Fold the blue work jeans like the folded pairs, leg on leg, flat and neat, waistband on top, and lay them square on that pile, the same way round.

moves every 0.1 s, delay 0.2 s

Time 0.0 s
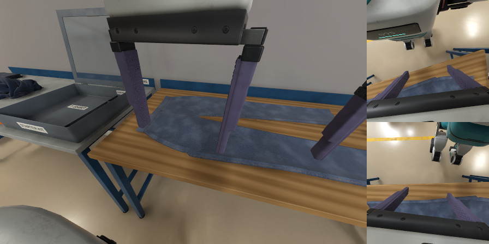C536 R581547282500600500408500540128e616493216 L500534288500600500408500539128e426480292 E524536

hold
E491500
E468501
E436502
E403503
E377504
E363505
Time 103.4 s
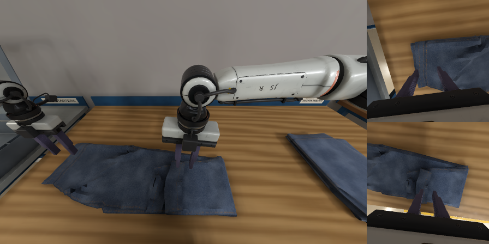C540 R502591303491600501600509497030e583518297 L380605323500600500600500502062e370540249 E500540

R504506499500500501500
R508513498
R513520498500500502500
R515526497500499503500
R515531496500499504500
R513534496500500505478
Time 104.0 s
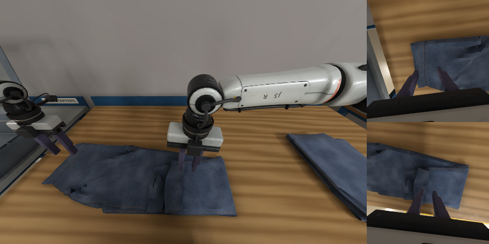C540 R505596303490599501599510496030e587521296 L380605323500600500600500502062e370540249 E500540

R508534497500500505500
R503531499500500504500
R500525500500500502500
R499520500500500502500
R498514500
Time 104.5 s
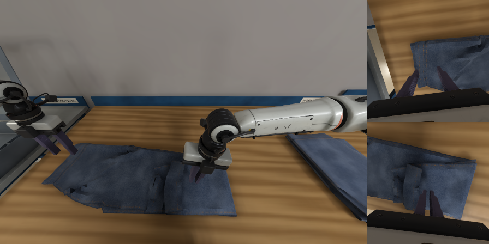C540 R511614301481598500598519497007e597532294 L380605323500600500600500502062e370540249 E500540

R498509501
R491504501
R485501501
R482500501
R482500501e484498507
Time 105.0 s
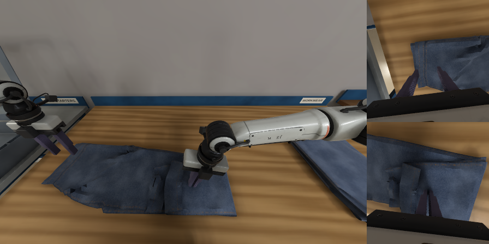C540 R509621301480598500598520497007e595537295 L380605323500600500600500502062e370540249 E500540

R482500500500500501500e484498506
R482500501500500501497
R482500501
R482500501
R482500500
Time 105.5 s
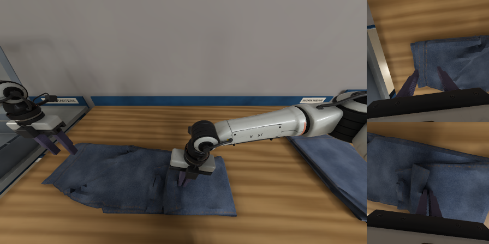C540 R499621301479598500598521497007e586537299 L380605323500600499600500502062e370540249 E500540

R482500500500500500508
R482500501
R482500501
R482500501
R482500501
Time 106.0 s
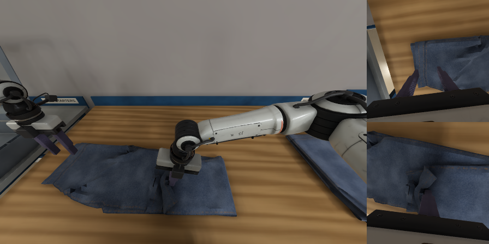C540 R489621302480598500598520497000e576538301 L380605323500600500600500502062e370540249 E500540

R482500501
R483500501
R482500501
R482500501
R482501501
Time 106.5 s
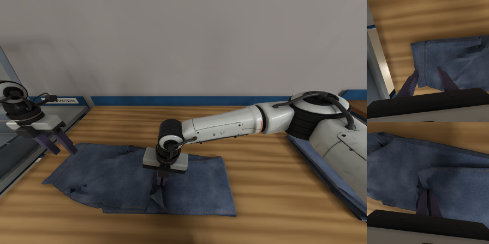C540 R479620302480598500598520497006e567539302 L380605323500600500600500502062e370540249 E500540

R482500501
R482500500
R482500501
R481500501
R482499501
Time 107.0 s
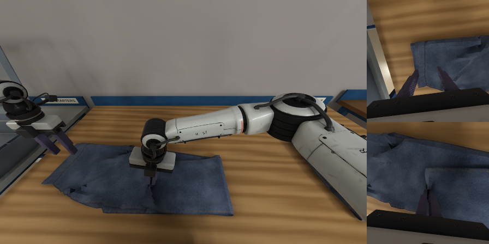C540 R469620302480598500598520497007e557540302 L380605323500600500600500502062e370540249 E500540

R486490501
R490483500
R495487500
R498496500
hold
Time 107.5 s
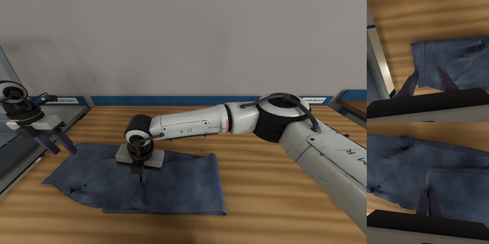C540 R461617302479598500598521497006e549539301 L380605323500600500600500502062e370540249 E500540

hold
hold
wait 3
R502488500
R504477501
R506473501
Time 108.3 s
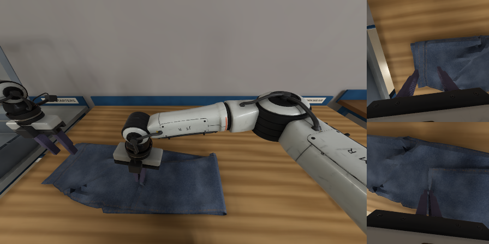C540 R461615302479598500598521497006e549538301 L380605323500600500600500502062e370540249 E500540

R507476500
R509481500
R509486500500500499500
R511490501
R512493500500500498500
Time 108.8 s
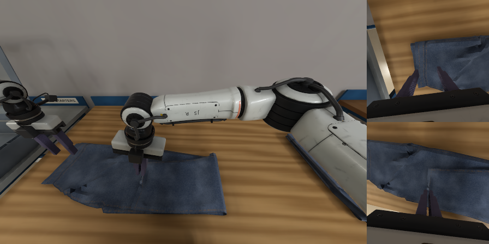C540 R465602303479598500598521497006e553532301 L380605323500600500600500502062e370540249 E500540

R514494500
R515494501500500498500
R517495500
R518495500499500498500
R520495500499500498500
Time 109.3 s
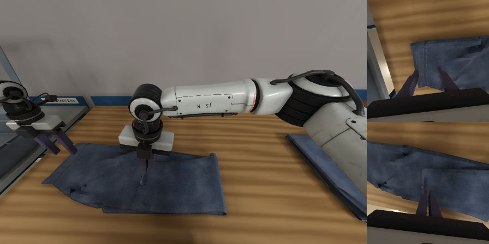C540 R472598303482598501598518497006e558529301 L380605323500600500600500502062e370540249 E500540

R522495500500500498500
R524495501500500498500
R525495500500500498500e519492497
R526496500500500498500
R527496500500500497500
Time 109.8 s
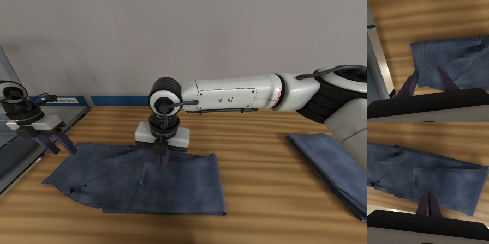C540 R484596304485599500599515497006e568526301 L380605323500600500600500502062e370540249 E500540

R529496500
R531496500499500498500
R532497500499500498500
R533497500500500498500
R535497500500500498500
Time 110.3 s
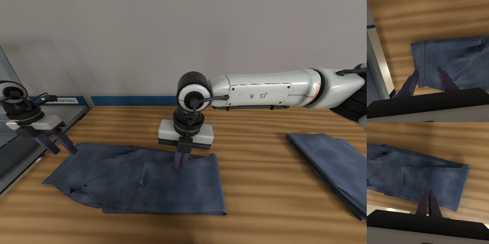C540 R500593304489599500599511497006e581524299 L380605323500600500600500502062e370540249 E500540

R537497500499500498500
R538498500499500497500
R539498500
R541498500500500498500
R543498500500500497500
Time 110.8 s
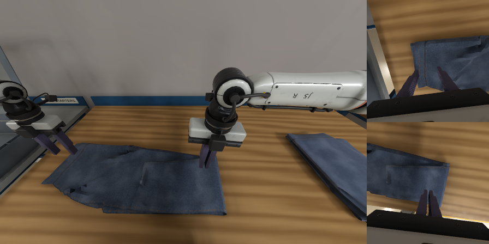C540 R520592304492600500600508497006e598524293 L380605323500600500600500502062e370540249 E500540

R544498500e530500476
R545499500500500498500e531502473
R547499500500500498500e530505471
R548499499499500497500e528505470
R550499500e525505468
